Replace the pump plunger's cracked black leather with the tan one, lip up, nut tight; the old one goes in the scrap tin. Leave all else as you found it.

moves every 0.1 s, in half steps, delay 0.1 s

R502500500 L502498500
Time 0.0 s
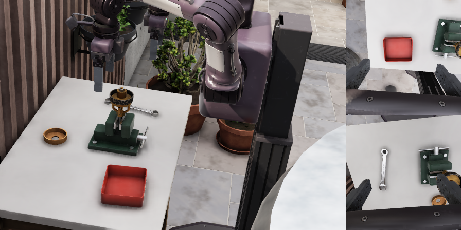C531 R501686662500600500488500401110e544605728 L470672577500600500512500599110e536606541

R502494500 L502494500
R502482502e498484500 L504484502e496484502
R504468502e498466500 L504468502e496468500
R504456500e498458500 L504454500e498456502
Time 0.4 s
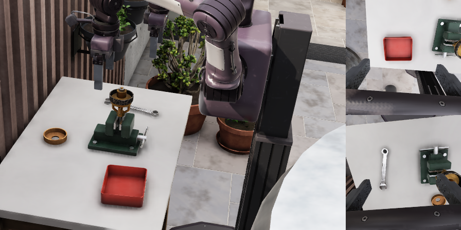C531 R501682662500600500488500401110e544601728 L470668577500600500512500599110e536603541

R504448500e502456498 L504448500e499454508
R502450500e502458498 L502450502e499454508
R502458502e498460498 L502458502e496458504
R502462502e498460500 L502460500e496460502
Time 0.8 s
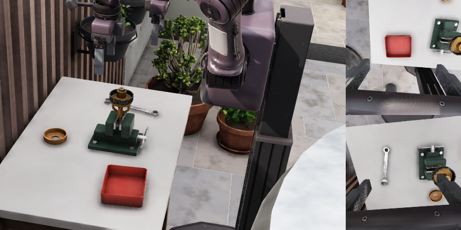C531 R502672662500600500488500401110e545594728 L470658577500600500512500599110e537595542

R502462500e498460500 L502460500e496460502
R502460500e498460498 L502460500e496460502
R504460500e498460498 L504460502e496460502
R504466502e496462500 L504466502e496462498
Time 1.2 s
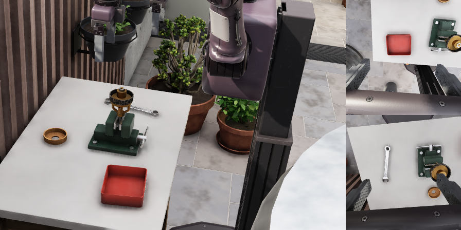C531 R501663662500600500488500401110e545582728 L470648577500600500512500599110e537584542

R502480502e492470501 L502478500e493472493
L502492500
hold
hold
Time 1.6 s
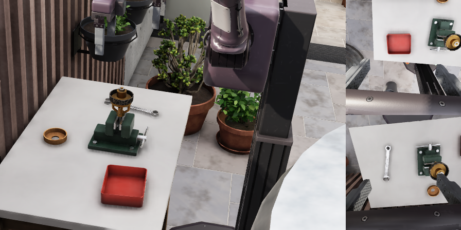C531 R501660662500600500488500401110e544579728 L470646577500600500512500599110e536581540

R504496500
hold
B499501503
B495504515
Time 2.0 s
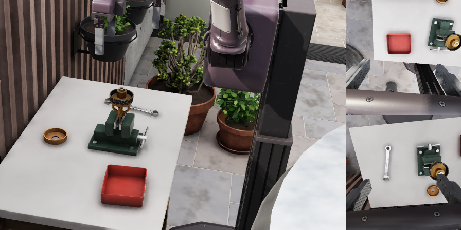C531 R501660662500600500488500401110e544579728 L470646577500600500512500599110e536581541

B490509532
B485514547
B482517558
B480518564
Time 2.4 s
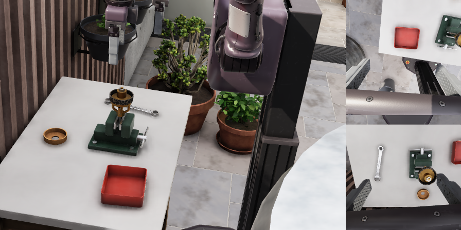C531 R504660646500600500502500400110e537579717 L484646558500600500499500600110e556581530

B480518564
B481517559
B484513548
B489509534
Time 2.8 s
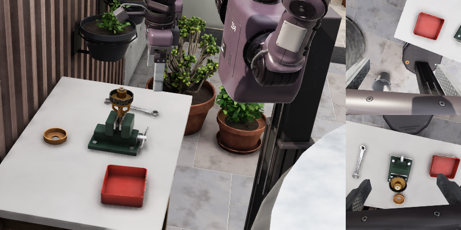C531 R511660626500600501518501402110e532578704 L506646535500600500482500598110e577581522

B495505518
hold
hold
hold
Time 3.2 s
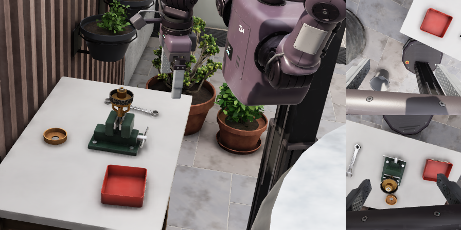C531 R512660621500600500523500403110e530579698 L512646531500600500477500597110e587580520

hold
hold
hold
hold
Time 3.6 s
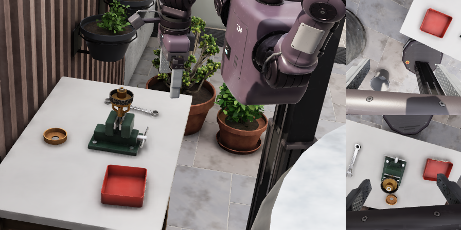C531 R513660621500600500523500403110e530579698 L512646531500600500477500597110e587581519

hold
R500498504500504500500
R498490504500528500500e480510500
R496482504500554500500e476512499
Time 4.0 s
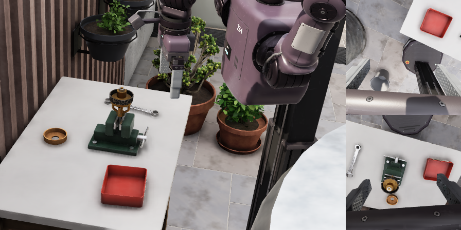C531 R512659622500600500514500401110e528579698 L512646531500600500477500597110e587580520

R485486506500574500500
R475496509500586500500
R471508511500594500500
R470516513500598502500
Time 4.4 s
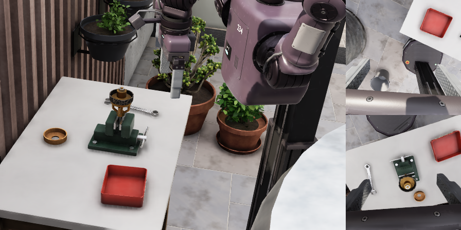C531 R508658623501600500460500408110e525581699 L512646531500600500477500597110e587581520

R471518511500598502500e486508501
R473520511500600500500e486508499
R475522511500600500500e478514500
R475526509500600500500e472520499
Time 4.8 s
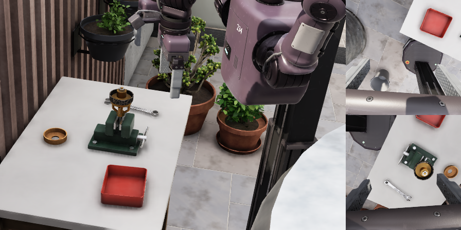C531 R500663625501600500404501471110e519585699 L512646531500600500477500597110e587580519

R475526509500600502500e472520499
R475526509500600502500e482514498
R477526510500600500500e484512498
R479526508500600500500e490506497
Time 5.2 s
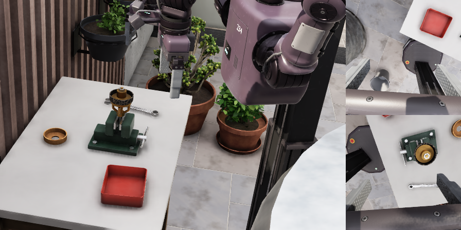C531 R494669627500600500412500547110e515589699 L512646531500600500477500597110e587580519

R479528508500600502500e490506497
R479528508500600502500e482516498
R479528508500600500500e474524499
R479530510500600500500e474524499
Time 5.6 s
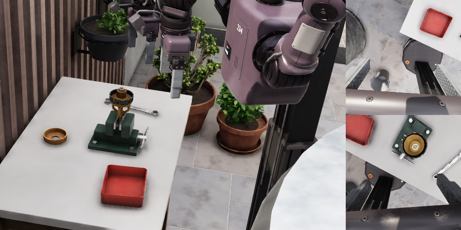C531 R490675628500600500460500592110e513590699 L512646531500600500477500597110e587581519

R481530510500600500500e476524499
R481530508500600500500e480520498
R483530506500600502500e488510495
R485530506500600502500e488510495
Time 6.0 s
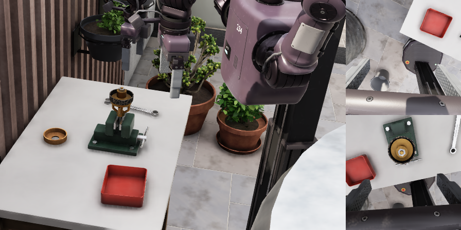C531 R484682630501600500536500593110e508595700 L512646531500600500477500597110e587580519

R485532506500600500500e480520496
R483532506500600500500e476528497
R485534506500602500500e478530500
R487534507500600500500e478530500
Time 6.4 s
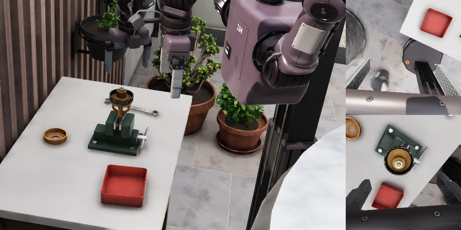C531 R480691631500600500595500532110e503601699 L512646531500600500477500597110e587581519

R491532505500596500500e480528498
R494530503500588502500e482526498
R496528504500576502500e484524498
R498522502500564500500e488518497
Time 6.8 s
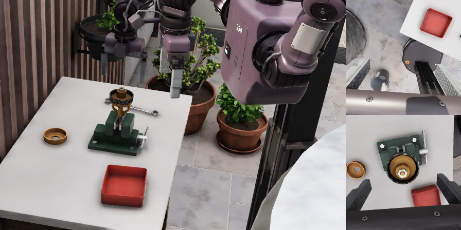C531 R478697631500600500596500472110e500605700 L512646531500600500477500597110e587580519

R500518502500550500500
R502512502500536500500
R502506500500520500500
hold
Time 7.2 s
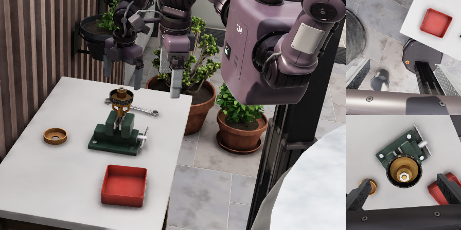C531 R478701632500600500580500440110e498609700 L512646531500600500477500597110e587581519

hold
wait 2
R504498502
R504496502
R504496502
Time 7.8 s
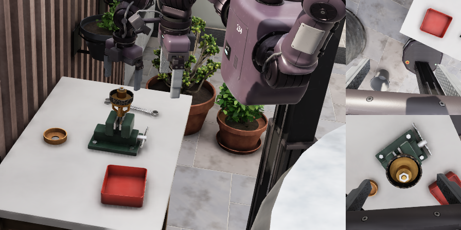C531 R478701632500600500580500440110e498609700 L512646531500600500477500597110e587581519

hold
hold
hold
R502508500500500500460
R502516500500500500460
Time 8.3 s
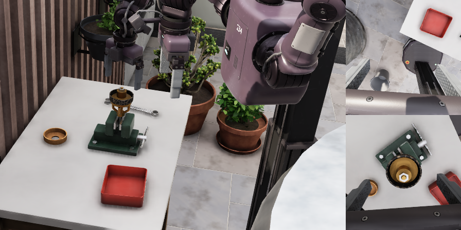C531 R478701632500600500580500440110e498609700 L512646531500600500477500597110e587581519

R502516500500500500460
R502516500
R502516500
R502514500500500500460
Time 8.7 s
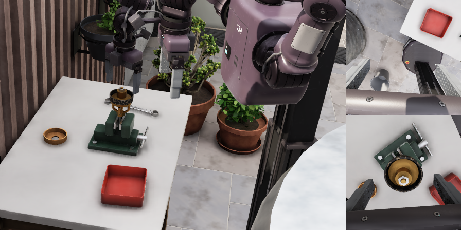C531 R478705631500600500580500440092e497611699 L512646531500600500477500597110e587581519

R502508502500500502460
R502504502500498502460
R502502500500500500460
R502502500500500500460
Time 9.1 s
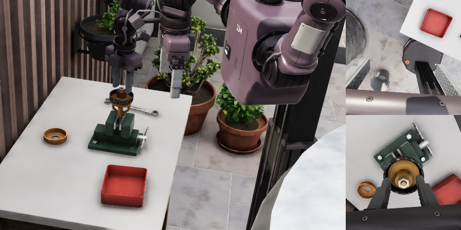C531 R478707631500600500581501441035e496612699 L512646531500600500477500597110e587581519

R502500502500500500473
hold
hold
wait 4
R502500502500474500500
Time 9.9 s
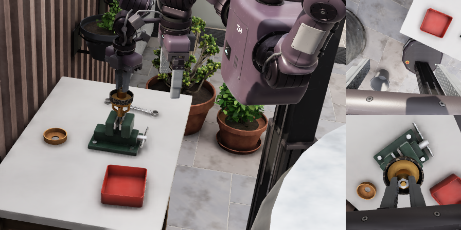C531 R478707631500600500580500441016e496612699 L512646531500600500477500597110e587581519

R502500502500448500500e502490496
R502500502500440500500
R502500502500446500500
R502500502500468500500
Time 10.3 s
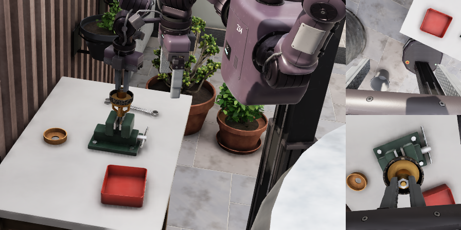C531 R478707631500600500595500468016e496611698 L512646531500600500477500597110e587581519

R502500502500488500500
hold
hold
R502500502500456500500e503490494
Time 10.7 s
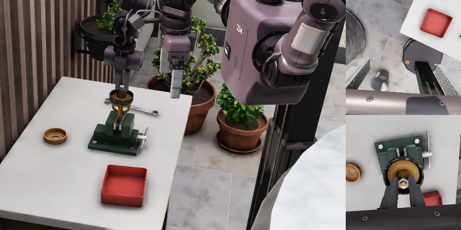C531 R478707631500600500598500482016e497610698 L512646531500600500477500597110e587581519

R502500502500412500500
R502500502500398500500e505482490
R504500502500398500500
R504500502500398500500
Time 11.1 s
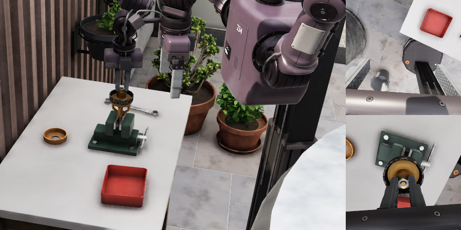C531 R478707631500600500590500543016e498606697 L512646531500600500477500597110e587580519

R504500502500398500500
R504500502500396500500e499500494 L504498502
R504500504500398500500
R504500504500398500500e496506500
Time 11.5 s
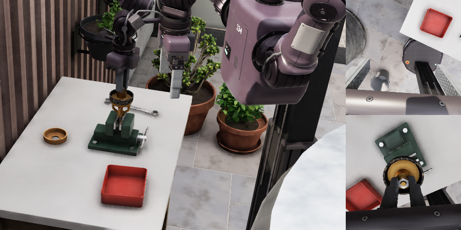C531 R478707631500600500532500595016e499605696 L512646531500600500477500597110e587581519

R504500504500396500500
R504500504500396500500
R504500504502398500500e496504498
R504500504502398500500
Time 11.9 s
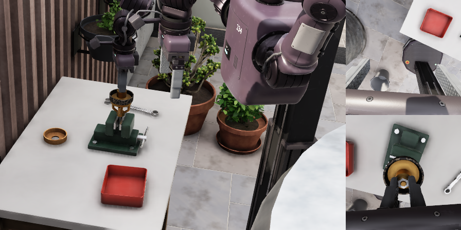C531 R478707631500600500455500589016e499605696 L512646531500600500477500597110e587581519

R504500504500398500500
R504500504500398500500e498504500
R504498504500398500500
R503498506502398500500e498500496
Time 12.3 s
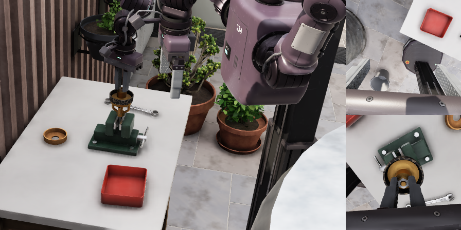C531 R478707631500600500405500531016e499605696 L512646531500600500477500597110e587581519

R503498506502398500500e494508497
R503500506502398500500
R501500506500400500511
R502500504500416498500e496504498
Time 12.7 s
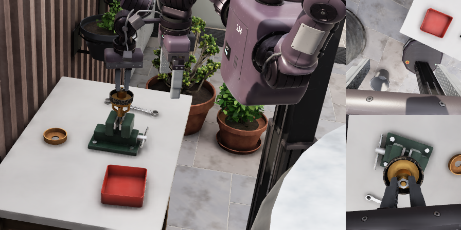C531 R478707631500600500411499455016e499605696 L512646531500600500477500597110e587581519

R501500506502438500500
R502500504502468500500
R502498500500490500500
R502498500
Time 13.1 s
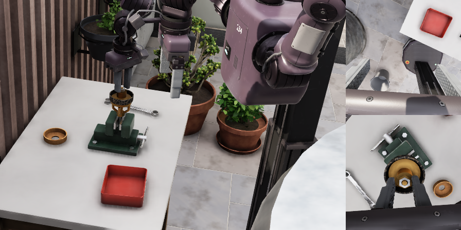C531 R478707632500600500434500425027e499605696 L512646531500600500477500597110e587581519

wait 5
R502498500
hold
R502498500
hold
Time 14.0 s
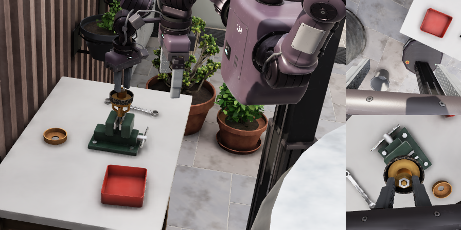C531 R478707631500600500435500424027e499605696 L512646531500600500477500597110e587581519

hold
R502500500500546500500
R502500500500592500500
R502500502500606500500
R502498502500608500500
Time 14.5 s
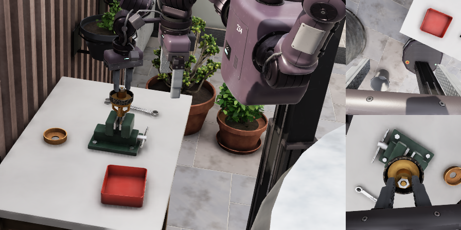C531 R478707631500600500408500460027e498607697 L512646531500600500477500597110e587581519

R502498502500608500500
R502498502500608502500
R502500502500608502500e494514501
R504500500500608500500
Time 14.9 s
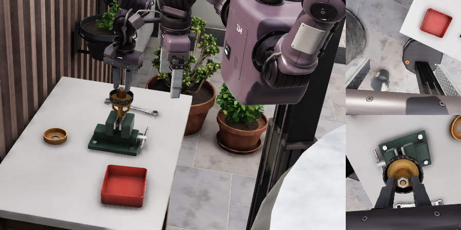C531 R478707631500600500409500541027e496612699 L512646531500600500477500597110e587581519

R502498500500608500500
R502500502500608500500e500496496
R502500502500608500500
R502498500500608500500e498504498
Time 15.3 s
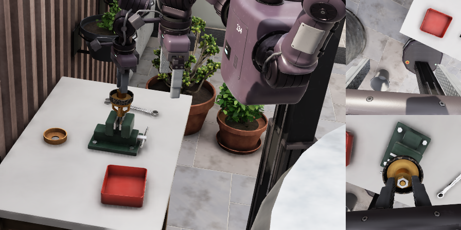C531 R478707631500600500469500595027e496614699 L512646531500600500477500597110e587580519

R502498500500610500500e498498496
R502498500500608500500e501494494
R502500502500608500500
R502500502500608500500e496508500
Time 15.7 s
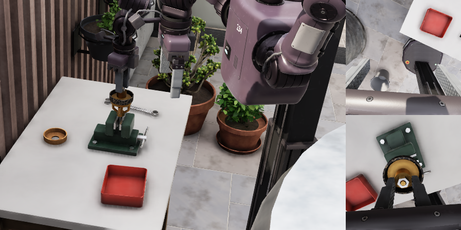C531 R478707631500600500559500581027e496614700 L512646531500600500477500597110e587581520

R502498500500608500500e501492494
R502498500500608500500
R504498502500608500500e498506500
R502500502500608500500e501494494
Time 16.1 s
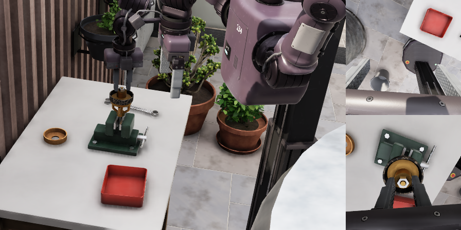C531 R478707631500600500598500521027e496614700 L512646531500600500477500597110e587581519

R502500500500608500500
R502498502500608500500e496508498
R502498502500608500500e500496496
R502498500500606500473e501492494
